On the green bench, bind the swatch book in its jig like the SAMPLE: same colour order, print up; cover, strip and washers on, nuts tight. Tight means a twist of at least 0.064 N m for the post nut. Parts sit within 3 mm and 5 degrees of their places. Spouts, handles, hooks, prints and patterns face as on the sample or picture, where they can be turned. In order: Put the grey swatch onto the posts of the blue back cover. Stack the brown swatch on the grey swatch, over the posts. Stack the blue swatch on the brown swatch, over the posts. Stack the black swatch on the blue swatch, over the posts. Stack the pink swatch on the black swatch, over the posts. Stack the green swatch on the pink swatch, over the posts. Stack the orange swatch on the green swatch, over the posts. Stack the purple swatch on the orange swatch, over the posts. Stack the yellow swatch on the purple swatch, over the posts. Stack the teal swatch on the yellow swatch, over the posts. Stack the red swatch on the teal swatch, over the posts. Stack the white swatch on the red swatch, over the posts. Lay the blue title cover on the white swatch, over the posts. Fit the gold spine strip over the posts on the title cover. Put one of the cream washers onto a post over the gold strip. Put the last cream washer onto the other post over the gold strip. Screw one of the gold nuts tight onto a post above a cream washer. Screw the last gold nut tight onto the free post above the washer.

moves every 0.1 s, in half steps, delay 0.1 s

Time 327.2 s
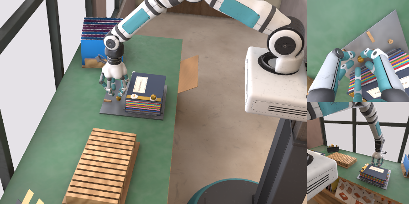C538 R472758598500600500600500491041t500475647i524492647m518524647r482525646l482494647e544626575

R504508498
R504520498
R505524498
R506518499
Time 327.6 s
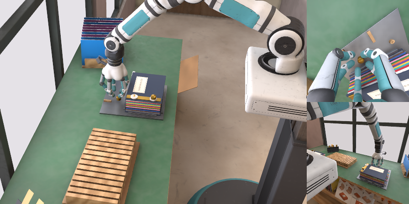C538 R473760598500600500600500491041t500475647i524492647m518524647r482525646l484495647e543627575

R504514500
R504514500
R504510500r501502501
R503506501r501503501
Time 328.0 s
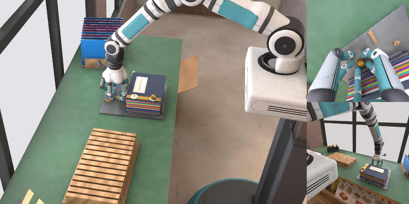C538 R473764598501600500600499491041t500475647i524492647m518524647r482524646l484495647e542630576

Rr501503501
Rr501502500
hold
Rr500500499
Rt500502500i498501500m499498500r501497500l501500500
Rt500505500i495502500m497495500r503494500
Rt500505500i495502500m495493500r505492500
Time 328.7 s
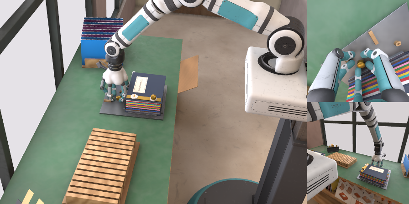C538 R473765598500600500600500491040t500476647i523492647m518524647r483525647l484495646e542630576

Rt500505500i494502500m493491500r506491500
Rt500505500i494502499m499500499r500500499
Rt500502499i496501498m496496497r502497498l503501499
Rt500504497i493502495m495494495r504494495l508503496
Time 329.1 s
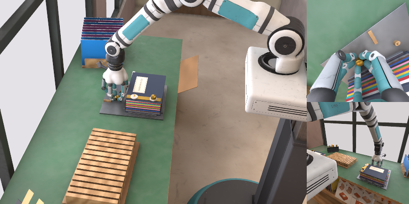C538 R473765598500600500600500491026t500482647i517494647m514518648r487518647l485495646e542630576

Rt500507495i489504493m492489493r508489493l513504492
Rt500507496i489504493m492489493r508490493l514505492
hold
Rr507492495l512506493
